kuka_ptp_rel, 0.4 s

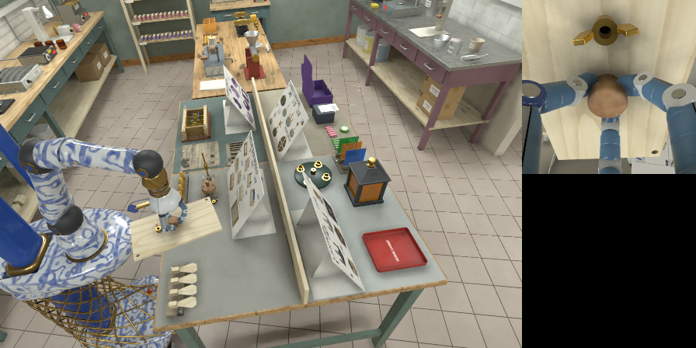R joints 27 14 9 82 -2 84 -92, 481 -147 347, 1 0 -100, 28 96 1, 15, tips 0 -19 144, 13 9 145, -10 8 145. Torso joints 577. Base. Camera 713 -753 1095, 6 72 -70, 99 -14 -6

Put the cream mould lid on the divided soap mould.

PTP_REL {A1 0.00, A2 0.06, A3 0.00, A4 -0.06, A5 0.00, A6 0.01, A7 0.00}
GRIP(0.2)
SET_base({forward 13.4, left 107.6, turn_left 0.04})
